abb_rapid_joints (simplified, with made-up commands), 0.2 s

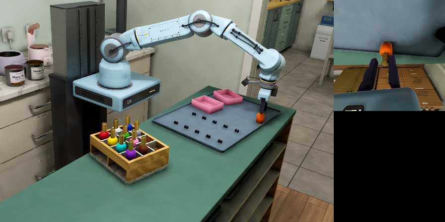R joints -22 63 -24 55 2 78 -33, 728 142 953, 0 0 -100, -20 98 0, 26. Torso joints 580. Base. Camera 1105 -1252 1524, -47 78 -41, 84 54 7
MoveAbsJ [-21.8,63.2,-24.4,54.6,1.6,78.4,-33.5], v10, fine, tool0;
g_MoveTo 25.9;
Set_torso [580.4];
Set_base [0.0,0.0,0.0];

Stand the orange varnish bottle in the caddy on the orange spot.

MoveAbsJ [-21.8,63.5,-24.3,54.9,2.0,77.6,-33.2], v30, fine, tool0;
